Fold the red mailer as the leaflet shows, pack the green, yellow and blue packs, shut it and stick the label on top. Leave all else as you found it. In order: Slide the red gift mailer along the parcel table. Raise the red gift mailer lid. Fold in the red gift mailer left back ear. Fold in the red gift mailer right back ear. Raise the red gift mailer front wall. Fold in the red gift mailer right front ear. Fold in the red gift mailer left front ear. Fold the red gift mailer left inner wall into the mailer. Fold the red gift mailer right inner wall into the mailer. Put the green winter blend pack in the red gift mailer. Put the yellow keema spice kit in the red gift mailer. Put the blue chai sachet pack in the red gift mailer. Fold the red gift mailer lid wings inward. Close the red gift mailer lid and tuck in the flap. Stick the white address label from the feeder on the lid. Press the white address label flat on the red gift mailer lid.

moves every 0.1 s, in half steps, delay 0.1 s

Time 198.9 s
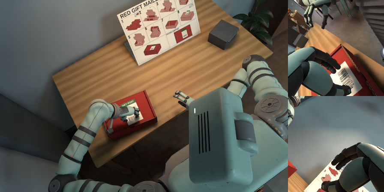C565 R513726345435550557462414533036t512515604i518563605m504563605e593705369 L455729325499600500409499458038t513486605i518435606m503435606e410683246

L408462459t500502500i500498500
L406464460t500504500i500496500m500496500
L408464461t500502500i500498500m500498500
L415466464t500505500i500495500m500495500
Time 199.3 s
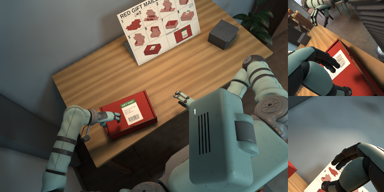C565 R513726345435550557462414533036t512515604i518563605m504563605e593705369 L431720315500600500409500458045t512490605i518432606m503431606e409676235

L428470468
L458482481
hold
hold
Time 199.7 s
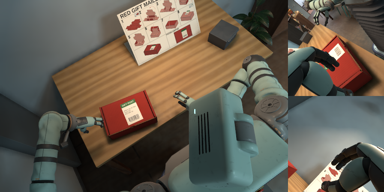C565 R513726345435550557462414533036t512515604i518563605m504563605e593705369 L421717311500600500409500458052t512493605i518428606m503428606e409673232

L504496499
hold
hold
hold
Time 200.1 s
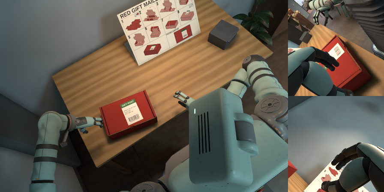C565 R513726345435550557462414533036t512515604i518563605m504563605e593705369 L421717311500600500409499458053t512493605i518428606m503428606e409673232

hold
hold
hold
hold
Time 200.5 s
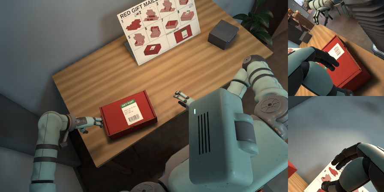C565 R513726345435550557462414533036t512515604i518563605m504563605e593705369 L421717311500600499409499458053t512493605i518428606m503428606e409673232

hold
hold
hold
hold
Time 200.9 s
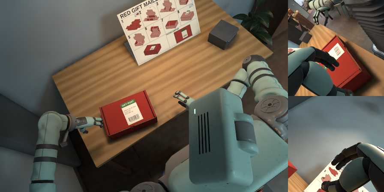C565 R513726345435550557462414533036t512515604i518563605m504563605e593705369 L421717311500600499409499458053t512493605i518428606m503428606e409673232

done
